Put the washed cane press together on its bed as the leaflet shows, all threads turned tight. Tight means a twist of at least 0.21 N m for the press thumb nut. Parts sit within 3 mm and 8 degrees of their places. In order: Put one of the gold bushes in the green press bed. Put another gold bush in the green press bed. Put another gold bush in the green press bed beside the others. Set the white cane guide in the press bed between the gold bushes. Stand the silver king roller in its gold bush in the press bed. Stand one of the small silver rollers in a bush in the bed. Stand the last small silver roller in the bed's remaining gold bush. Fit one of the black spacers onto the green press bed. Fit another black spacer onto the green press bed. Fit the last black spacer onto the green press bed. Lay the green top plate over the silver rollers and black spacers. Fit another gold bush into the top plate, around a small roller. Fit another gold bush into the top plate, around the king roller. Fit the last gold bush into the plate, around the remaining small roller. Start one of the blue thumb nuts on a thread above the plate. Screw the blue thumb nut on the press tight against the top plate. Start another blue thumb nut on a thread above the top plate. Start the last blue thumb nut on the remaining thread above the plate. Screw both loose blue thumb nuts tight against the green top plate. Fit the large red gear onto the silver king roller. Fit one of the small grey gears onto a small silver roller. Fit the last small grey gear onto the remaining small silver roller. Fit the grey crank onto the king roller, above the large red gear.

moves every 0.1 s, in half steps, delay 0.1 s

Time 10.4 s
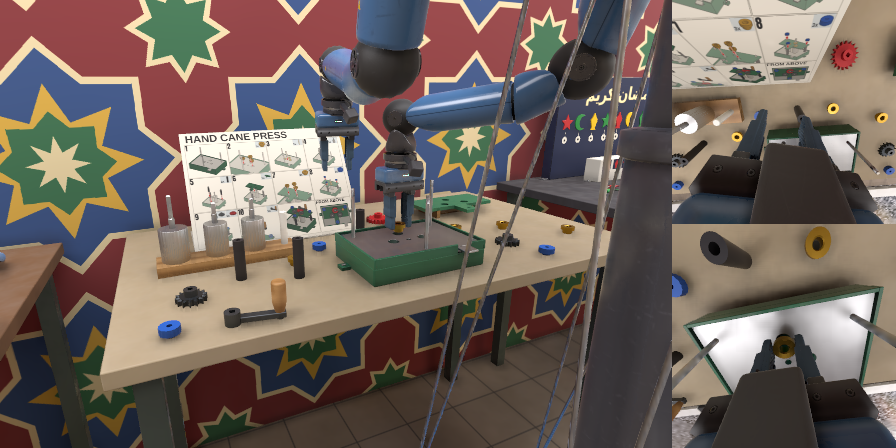C517 R535570469500600500592500540031e604492434 L501542497497599517599500516047e521490409

hold
R498500498
R498502496
R498506498
R500508500
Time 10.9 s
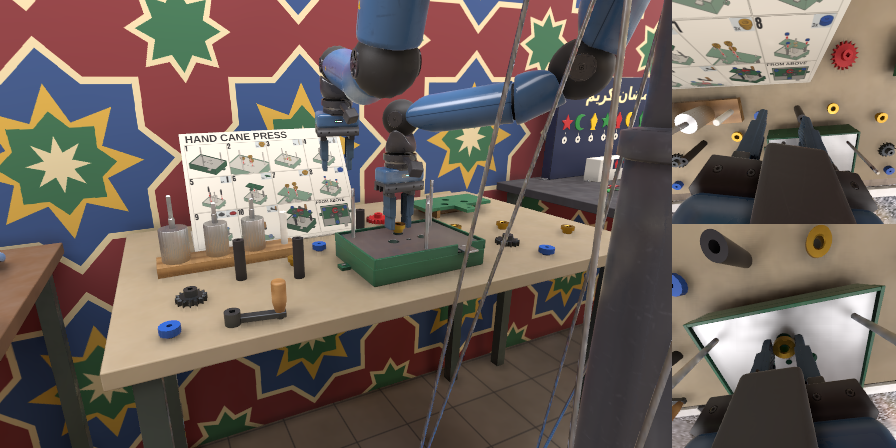C517 R535571469500600500592500540031e604492434 L501542497497599517599500516047e521490409

R500510500
R500510500
R500510500
R500508500
R502506498
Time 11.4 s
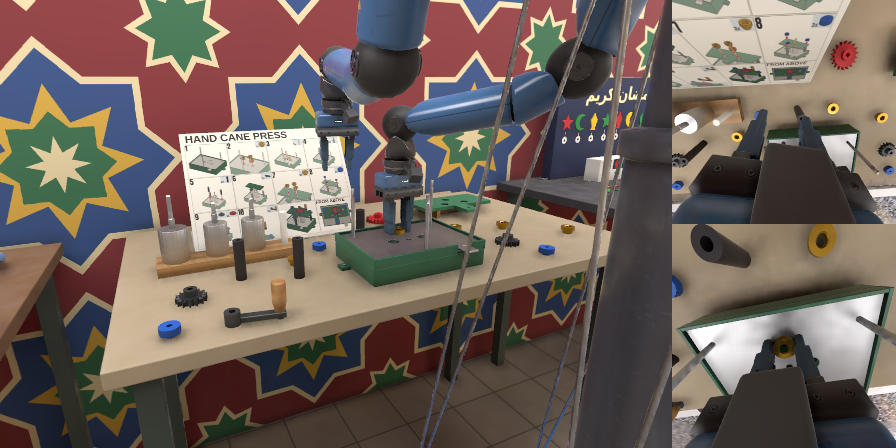C517 R535573469500600500592500540031e603492434 L501542497497599517599500516047e521490409

hold
hold
R500500500500500500511
hold
hold
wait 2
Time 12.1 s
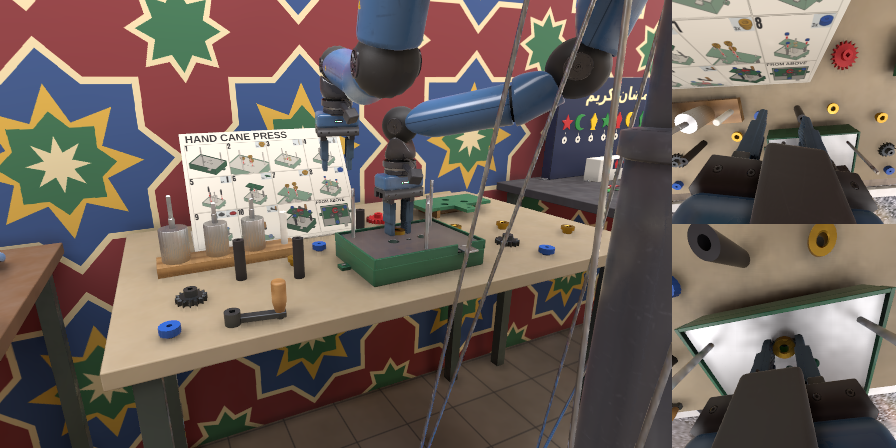C517 R535574469500600500592500540036e603491434 L501542497497599517599500516047e521490409

hold
R502492500
R502474500502500500500
R506454499504500502500 L508504501
R518440498508498505503 L522514502
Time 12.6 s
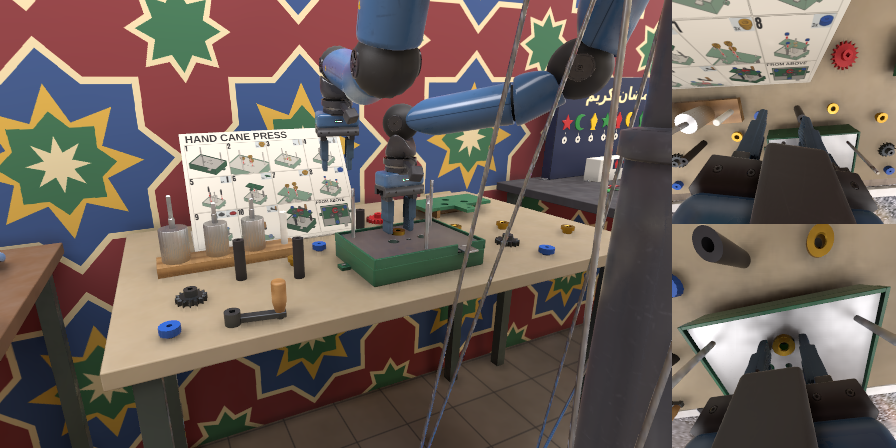C517 R535571469500600501592500540042e604492434 L501542497497599517599500516047e521490409

R541444496510498505504 L540528504
R565456494512500503500 L558540507
R583476495514500505500 L571550510
R595496498514500505500 L579558511
R595508516514500505500 L581564511500502500500
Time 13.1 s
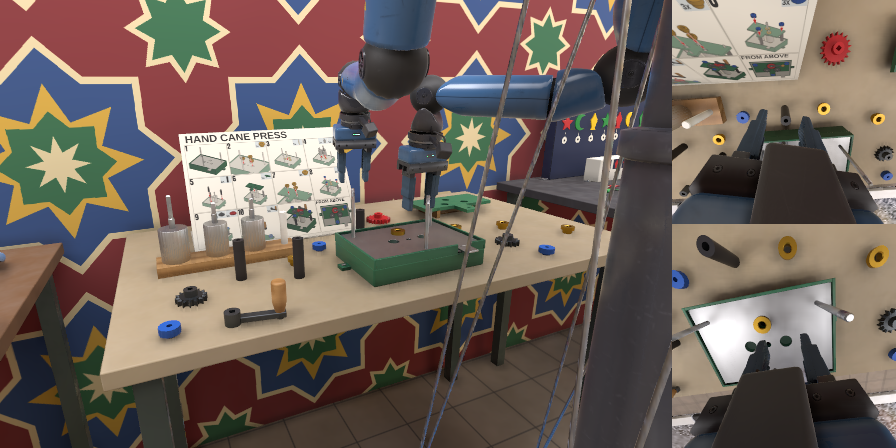C517 R548559468495599510591500541046e621495425 L513551498497599517599500517047e524490409

R587512544514500505500 L581566513
R574514567514500505500 L575566511
R561514586516500505500 L563562510
R548512593516500505500 L546554506
R536510588514500505500 L528540504
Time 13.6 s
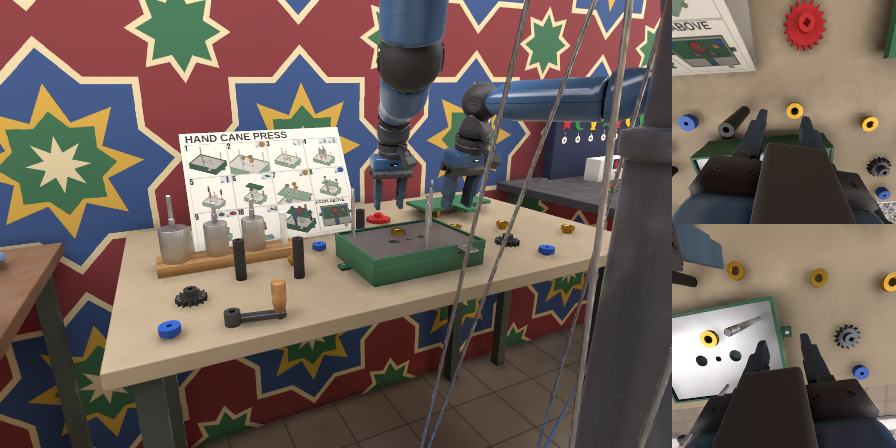C517 R570562481489597523591501541046e635494415 L534569501497599516599500516047e530487415

R526506573512500503500 L512524503
R517504554508500503500 L504510500
R507502535506500503500
hold
hold
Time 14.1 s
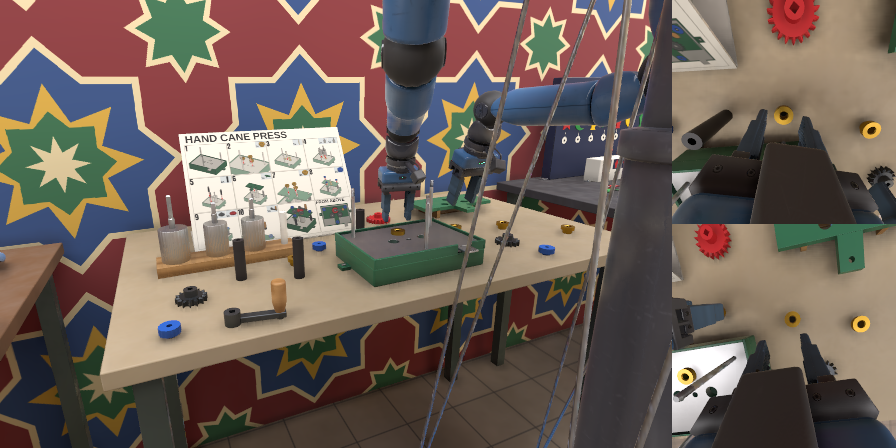C517 R576564499485594531591501541046e631495416 L538575502497599517599500516047e532486419

hold
L500516500
L502534502502500500500
L502538504
L500532502
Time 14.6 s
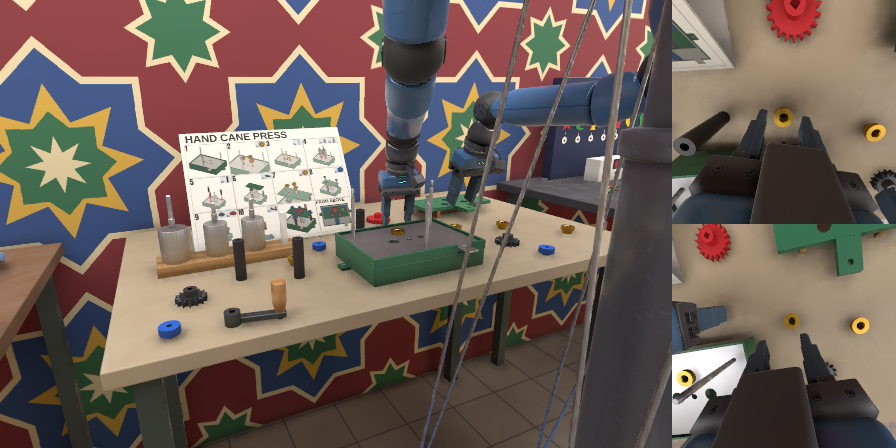C517 R576564499485594531591500541046e631495416 L538579502497598517599500516047e532484421

L500516500
L500504498
L500500498
L500500498500500500460
L500500500500500500460
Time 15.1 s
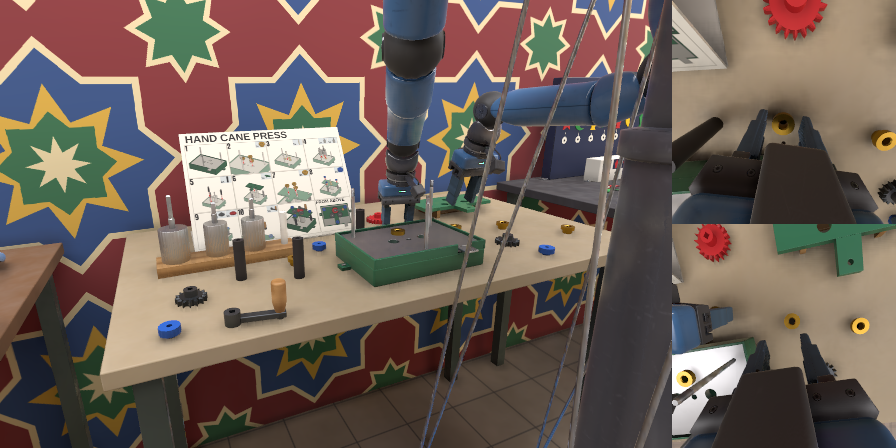C517 R576564499485594531591500541046e631495416 L538583502497598518599500516047e533482425

L500500500500500500460
hold
hold
L500498500500500500467
hold
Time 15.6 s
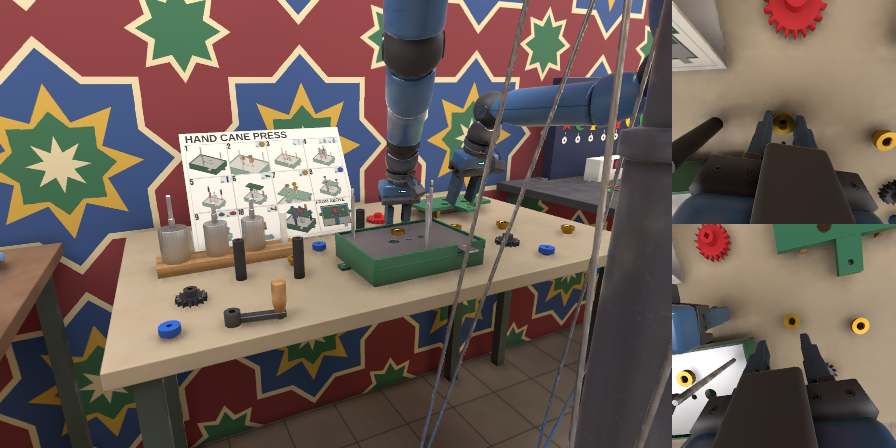C517 R576564499485594531591500541046e631495416 L538583502497598518599500516031e533482425

hold
R502502504498500498500 L500490500
R501504508494500495500 L500474500500498500500
R501508514488500495500 L499454492500496500500
R500516520485500493500 L496434478500492500500
R500522524481500490500 L494428459500490500500
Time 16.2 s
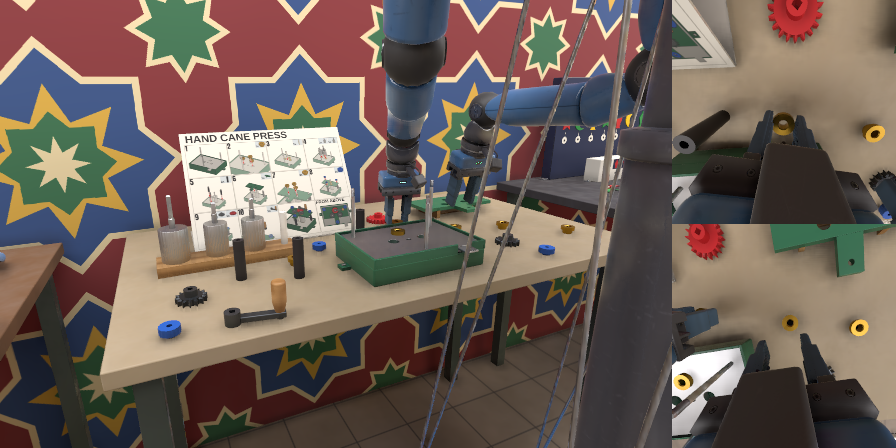C517 R577565501488596525591500541046e628495420 L538576501497598518598500518031e532485419

R502526524477500490500 L490434435500488500500
R502528522475500490500 L485448414498488500500
R503528516477502490500 L483466400498486502500
R501526510483502490500 L481482392500486502500
R502520502489500493500 L482496390500488500500
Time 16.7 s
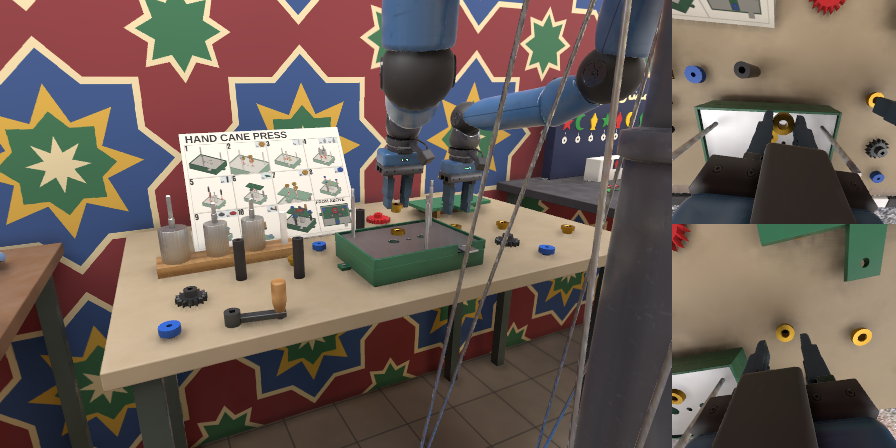C517 R577573507498600505591500541046e618494436 L534561480495598517596500529031e529494394

R500510498492500497500 L483508396500488500500
R500504498 L486522410500488500500
L489532437500490500500
L493536465498492500500
L497530486
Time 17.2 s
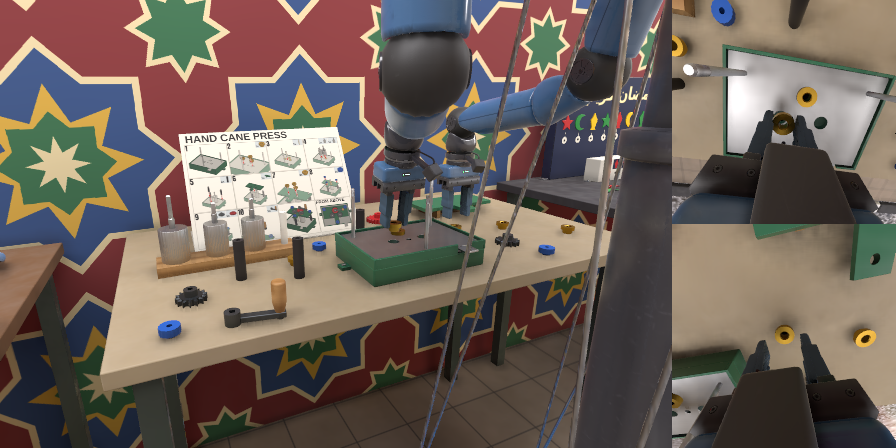C517 R577575507500600500591500541046e615493441 L531566457493598517592500539031e527495369

hold
hold
hold
hold
hold
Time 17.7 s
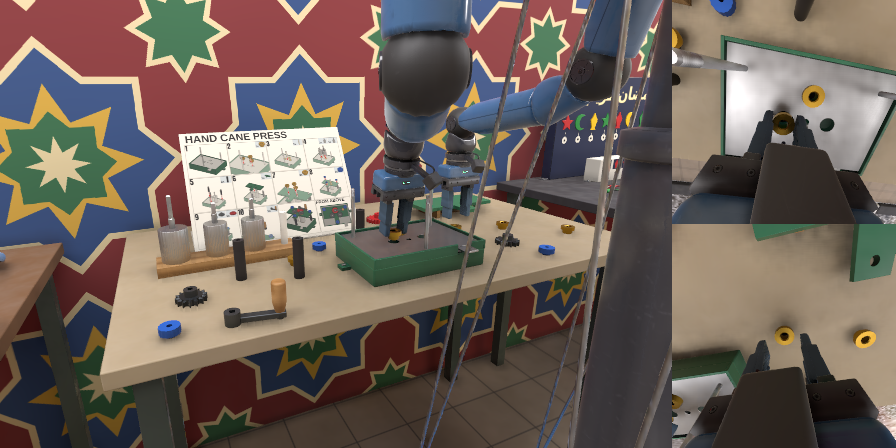C517 R577576507500600500591500541046e615493441 L530569456493598516592500540031e527495369

L500500500
L502504500
L502506500
L500508500
L500508500
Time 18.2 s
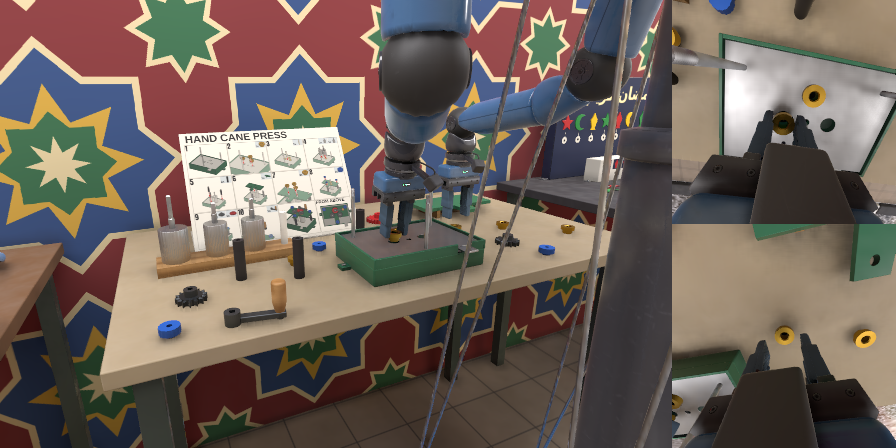C517 R577576507500600500591500541046e615493441 L531570456493598516592500540031e527495369

L500508500
L500510500
L500512498
L500510498
hold
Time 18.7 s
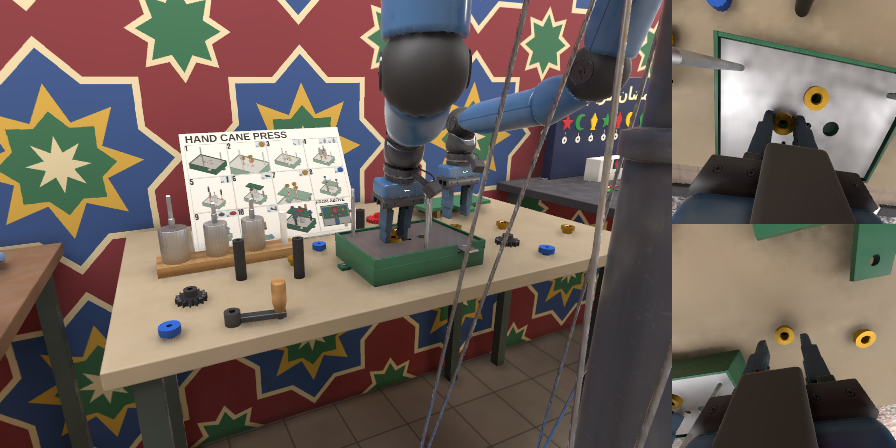C517 R577576507500600500591500541046e615493441 L530573456493598516592500540031e527495370

hold
R500516500 L502502498500500500511
R502534500
R502538502
R500532502 L500502498
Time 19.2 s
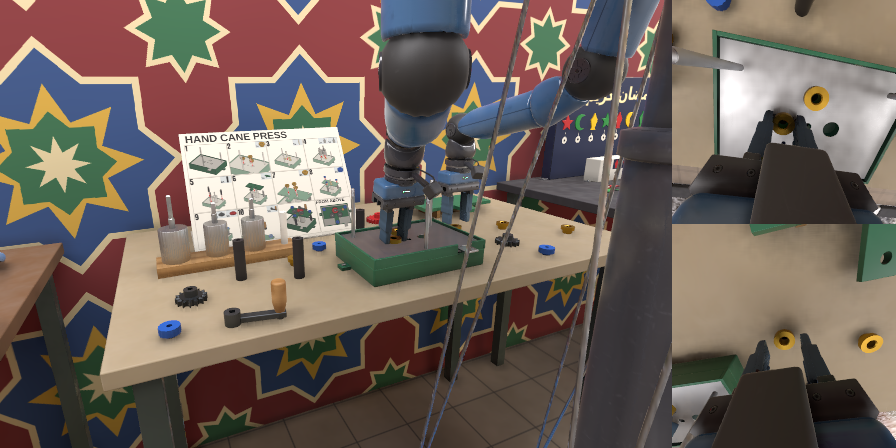C517 R577580507500600500591500541046e615492442 L531573456493598516592500540037e527495370

R500518500
hold
hold
R500498498500500498460
R500500500500500498460
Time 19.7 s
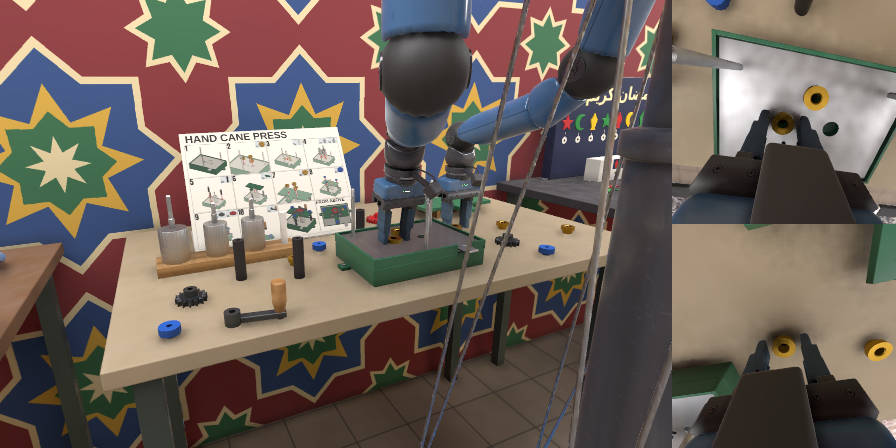C517 R577584507500600500591500541046e614492444 L531573456493598516592500540041e527495370

R500500500500500500460
R500498500500500500460
R500498500500500500468
hold
R498496500 L498500500
R498482498 L498486498
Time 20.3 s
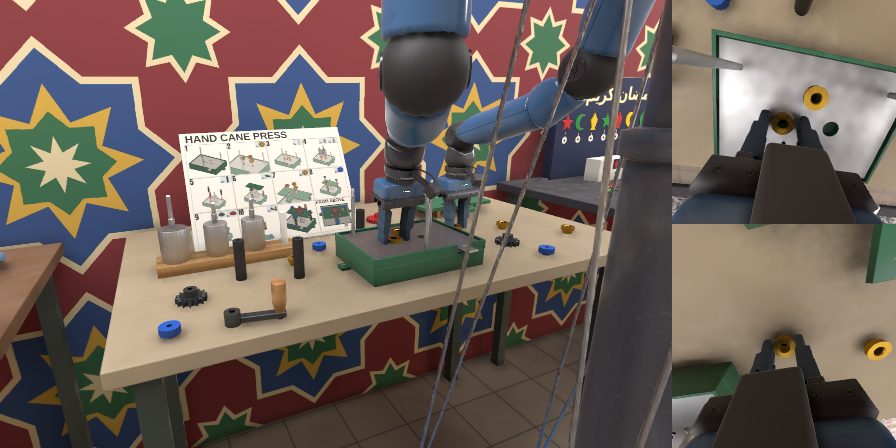C517 R577584507500600500591500541031e613492444 L531573456493598516592500540041e527495370

R499464494 L494468497500500500497
R497444484 L474458494
R495432467 L451458486500500500495
R489438443 L430462476
R485454422 L412468472
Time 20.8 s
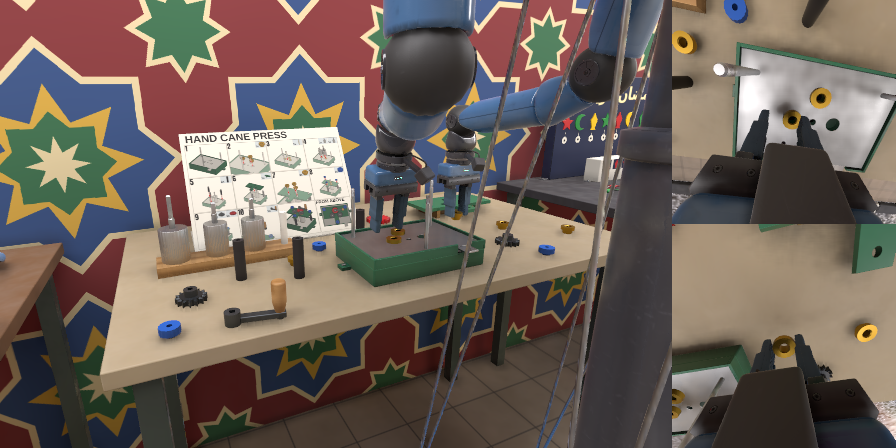C517 R576572504500600500591500541031e617494438 L525565454493598516592500540042e528494366

R476470408 L404474475
R465480401 L399476483500498502497
R450484407 L400476501
R437484416 L402476521
R424488427 L408476544
